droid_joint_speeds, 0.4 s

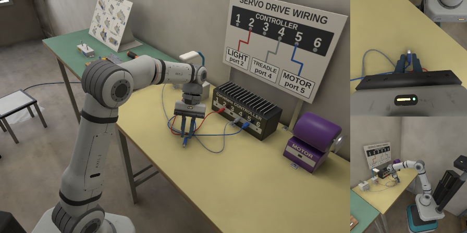R joints 29 22 94 -11 90 148, 422 -251 46, -47 4 -88, -7 99 8, 18. Torso joints 264. Base. Camera -245 -354 681, 76 17 -63, 20 -98 -1

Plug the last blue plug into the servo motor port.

[-0.26, -0.24, 0.39, -0.46, -0.46, 0.46, 0.84, 0.000, 0.000, 0.000, 0.000]
